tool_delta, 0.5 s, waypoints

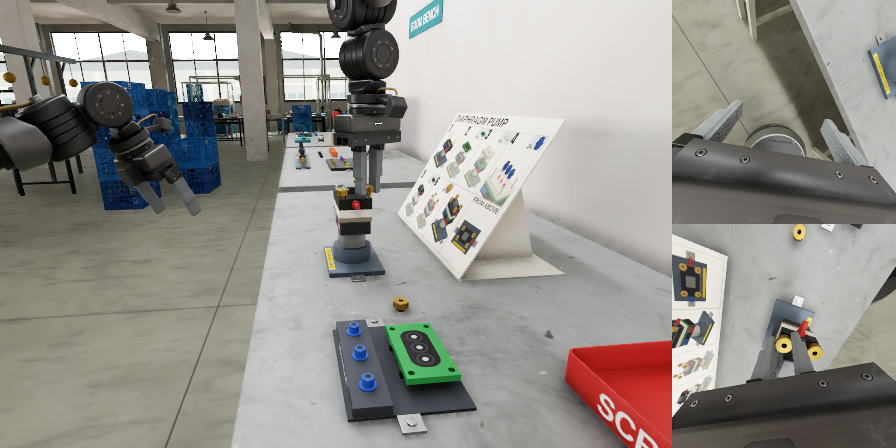R 52 141 674, 0 100 0, -79 0 -62, 20. L -311 187 734, 32 91 27, 81 -11 -58, 110. Base. Camera 298, -1 29 96, 100 2 0

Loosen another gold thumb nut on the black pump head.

R499500501499499384515 L501500500500500500500 B500500500
